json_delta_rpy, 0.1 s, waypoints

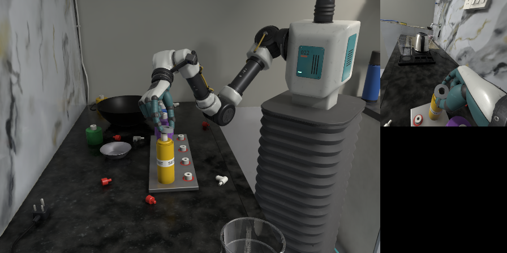R 609 -190 181, 15 47 -87, 97 11 22, 23, tips 15 20 124, 15 71 125, 7 45 64, -10 42 58, -22 41 52. Base. Camera 1182 375 503, -71 -59 -37, -64 77 0

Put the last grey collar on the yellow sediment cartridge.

{"arm": {"position": {"x": 6.0, "y": 0.3, "z": -3.7}, "rotation": {"roll": -0.3, "pitch": 1.7, "yaw": 0.0}, "grip": 0.08, "thumb": {"thumb_x": -0.5, "thumb_y": 7.2, "thumb_z": -1.1}, "index": {"index_x": 0.7, "index_y": -6.4, "index_z": -1.1}, "middle": {"middle_x": 0.0, "middle_y": 0.0, "middle_z": -0.5}, "ring": {"ring_x": -0.3, "ring_y": 0.9, "ring_z": -0.7}, "little": {"little_x": 0.3, "little_y": 0.0, "little_z": 0.1}}, "base": {"forward": -0.3, "left": -0.3, "turn_left": 0.0}}
